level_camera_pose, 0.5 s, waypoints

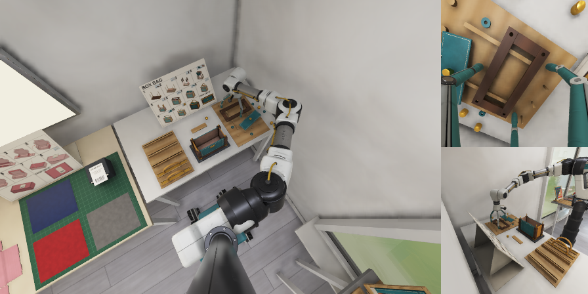R 90 1106 718, 0 100 -1, -50 0 86, 156, tips 0 -84 199, 73 43 200, -73 42 199. Base. Camera 1131, 0 93 36, 100 0 0
R523776430500600499450500586156t500500500i500500500m500500500 B500500500

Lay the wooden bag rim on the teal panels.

R523778430500600500450500586157i501500499
